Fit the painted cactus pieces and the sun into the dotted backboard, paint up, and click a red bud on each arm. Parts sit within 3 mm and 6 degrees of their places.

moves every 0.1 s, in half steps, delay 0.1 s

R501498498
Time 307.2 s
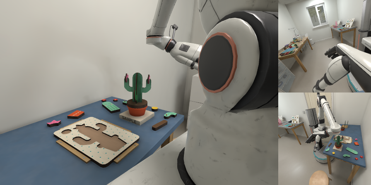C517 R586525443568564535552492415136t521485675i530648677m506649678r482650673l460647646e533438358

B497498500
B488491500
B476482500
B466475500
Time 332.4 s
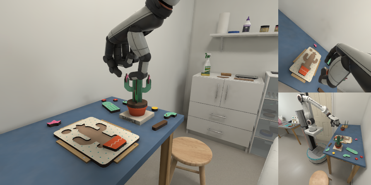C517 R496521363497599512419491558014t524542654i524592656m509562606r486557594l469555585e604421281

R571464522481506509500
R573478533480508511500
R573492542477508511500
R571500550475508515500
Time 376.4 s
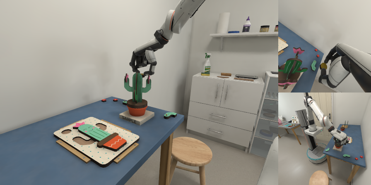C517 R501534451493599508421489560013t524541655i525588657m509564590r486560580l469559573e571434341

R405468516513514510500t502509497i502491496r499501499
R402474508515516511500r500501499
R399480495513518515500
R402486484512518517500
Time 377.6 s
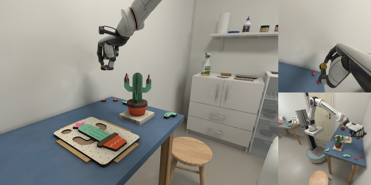C517 R458527446479595524444468576014t525541655i525588657m509564589r486561580l469559572e555436335

R474498479497508503500
R470500475497510503500
R454502457493514501500
R440504439489518499500
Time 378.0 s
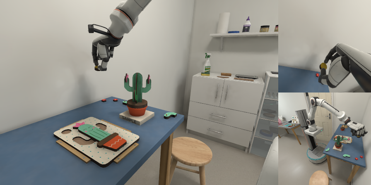C517 R450528439479595522450470581014t525541655i525588657m509564589r486561580l469559572e551437332

R436512424488520497500
R445526418485520493500
R458538415486518491500
R469548413486514491500
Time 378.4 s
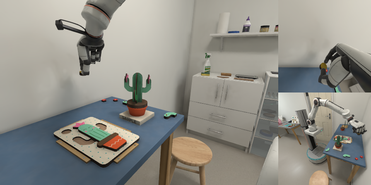C517 R438534422485598515463480591014t525541655i525588657m509564589r486561580l469559572e543440327

R479558416489512491500
R489564418491510491500
R496570419491510491500
R498570424493510492500
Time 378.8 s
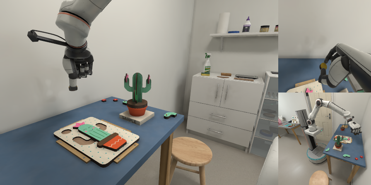C517 R435548403492599509470489595014t525541655i525588657m509564589r486561580l469559572e536442323

R501572426494508493500
R505574427494508493500
R507576428494508493500
R507572437495506496500
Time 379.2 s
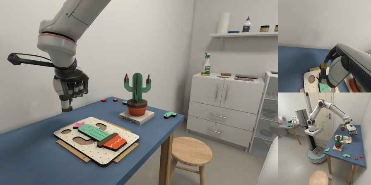C517 R435565387498600506476494597014t525541655i525588657m509564589r486561580l469559572e530446319

R507560455
R506542472
R505518489
hold
